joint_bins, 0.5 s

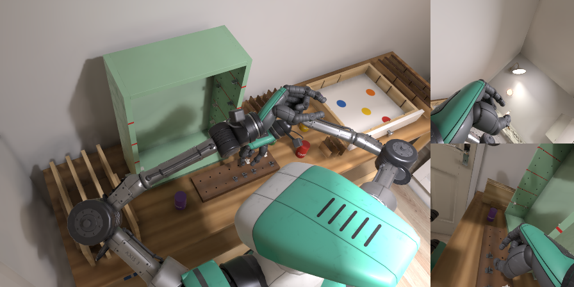R joints 86 74 -83 111 128 -56 -45, 435 -164 112, -18 27 -95, 33 92 20, 10, tips 15 29 124, 15 65 126, 6 44 74, -10 41 66, -21 39 59. L joints 113 33 -68 120 103 -3 91, 281 -159 574, -63 -77 11, -76 58 -30, 9, tips 15 -30 124, 15 -65 125, 7 -43 74, -10 -40 66, -22 -39 59. Torso joints 193. Base. Camera -32 327 1126, 47 -34 -81, -46 -88 10

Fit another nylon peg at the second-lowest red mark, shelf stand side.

132 105 134 88 103 94 72 26 128 128 128 128 128 128 128 128 128 128 128 128 128 128 128 129 128 127 128 128 129 128 25 128 128 128 128 128 128 128 128 128 128 128 128 128 128 128 128 128 128 128
